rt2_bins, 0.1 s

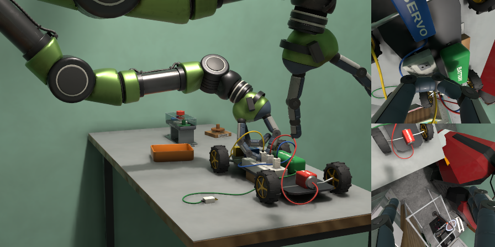R 810 -52 218, 45 8 -89, 89 -4 45, 126, tips 0 -75 146, 12 74 147, -12 74 147. L 764 265 62, 18 -43 -89, 96 -13 26, 0, tips 0 9 144, 12 22 97, -12 -14 145. Camera 494 -894 359, 7 98 -19, 100 -8 0

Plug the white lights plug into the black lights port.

0 128 128 128 128 128 128 0 128 128 128 128 128 128 128 128 128 127 129 129 129 127 128 255 128 136 133 128 128 128 128 128 128
